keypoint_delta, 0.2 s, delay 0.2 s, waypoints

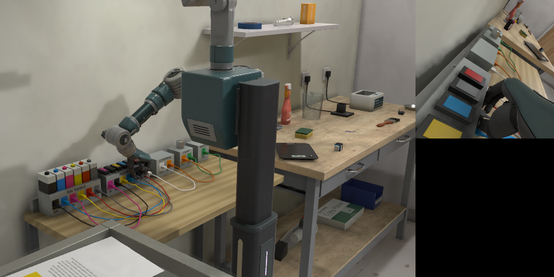R -260 694 1775, -4 100 9, 68 -4 73, 13, tips 15 33 124, 24 61 125, 6 60 124, -10 41 63, -21 39 58. Base. Camera 746, 1 29 96, 100 -2 0

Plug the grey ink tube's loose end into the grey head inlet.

R503492497497500496503500503t500498500i500501500m501504501r500500503l501500501 B500500500
